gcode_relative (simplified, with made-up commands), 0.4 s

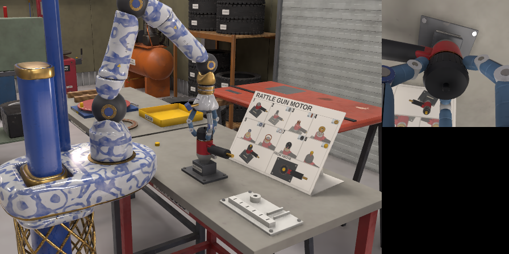R 391 -68 161, -1 0 -100, 27 96 -1, 53, tips 0 -33 146, 31 17 147, -30 17 147. Base. Camera -424 -1263 637, 51 81 -30, 85 -53 0

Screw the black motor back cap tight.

G91 G1 X-0.6 Y1.5 Z0.0 A-0.2 B-1.0 C-46.1 S37.6
